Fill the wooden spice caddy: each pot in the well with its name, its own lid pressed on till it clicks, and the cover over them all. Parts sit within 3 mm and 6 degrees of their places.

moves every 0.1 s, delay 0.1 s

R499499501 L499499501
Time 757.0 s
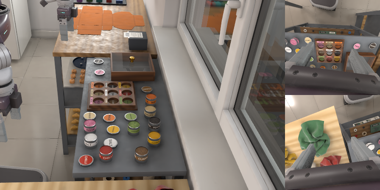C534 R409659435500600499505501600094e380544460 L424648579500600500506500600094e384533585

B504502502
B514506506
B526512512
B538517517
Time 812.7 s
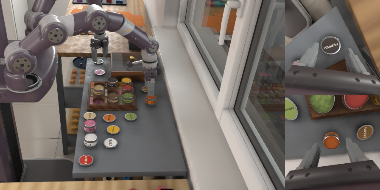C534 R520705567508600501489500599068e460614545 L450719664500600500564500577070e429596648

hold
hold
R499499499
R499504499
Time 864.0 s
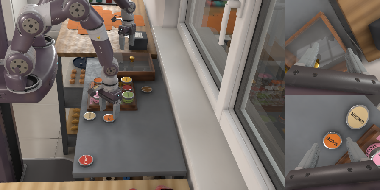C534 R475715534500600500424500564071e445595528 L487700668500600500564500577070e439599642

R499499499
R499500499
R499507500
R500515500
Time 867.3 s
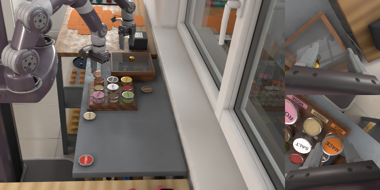C534 R457702595500600500423500564055e428593559 L487700668500600500564500577070e439599642

R499506500
R500514500
R500516500
R499513499
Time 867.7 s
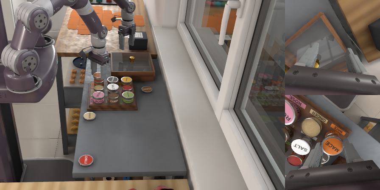C534 R457706595500600500423500564055e429596561 L487700668500600500564500577070e439599642

R498512498
R499511499
R499510499
R499511499
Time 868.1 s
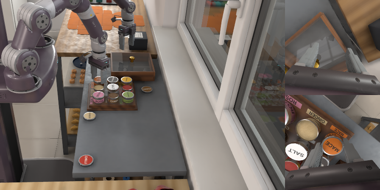C534 R457710595500600500423500564055e430598562 L487700668500600500564500577070e439599642

R499512499
hold
R499505498
R499501498
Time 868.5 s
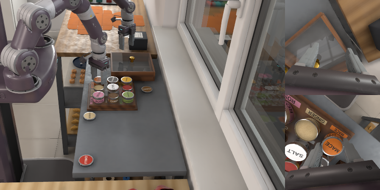C534 R457711595500600500423500564055e430599563 L487700668500600500564500577070e439599642

R499499498
hold
hold
hold
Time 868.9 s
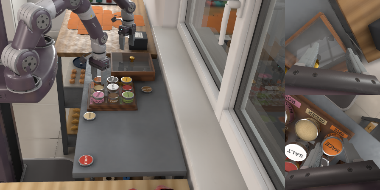C534 R457711595500600500423500564055e430599562 L487700668500600500564500577070e439599642

hold
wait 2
R498499498500500500516
hold
hold
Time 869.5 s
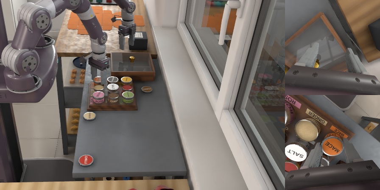C534 R457711595500600500423500564071e430598562 L487700668500600500564500577070e439599642

hold
R500495499
R500482497
R499476487 L501497495
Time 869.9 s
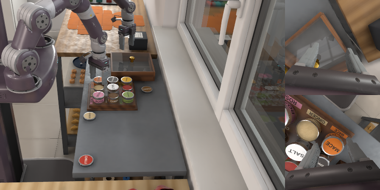C534 R457708594500600500423500564071e429596561 L487700668500600500564500577070e439599642

R499483467 L504491485
R499493450 L509489472500499500500
R499498444 L514493459500495500500
R498500444 L517499452500491500500
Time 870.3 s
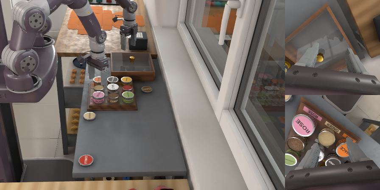C534 R457704576500600501423500564071e429589550 L491697658500600500562500579070e440597636

R498501444 L518504450500487500500
R498502444 L517506450499484499500
R499503444 L517508451499483499500
R498503444 L518509450499483500500
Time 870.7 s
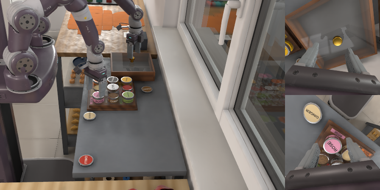C534 R458705553500600501423499564071e430586537 L499700637500600500543500590070e446599625

R498503444 L518511450499482500500
R499504444 L518512451499482499500
R498504444 L518514451500482499500
R498504444 L517515452500483499500
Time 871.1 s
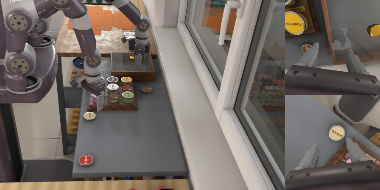C534 R458706529500600501423499564071e432585524 L508705616500600501517499598070e452606614

R499504444 L517517453499483499500
R499505444 L516520457499484499500
R498505445 L512522467499487499500
R498506445 L507519479499492499500
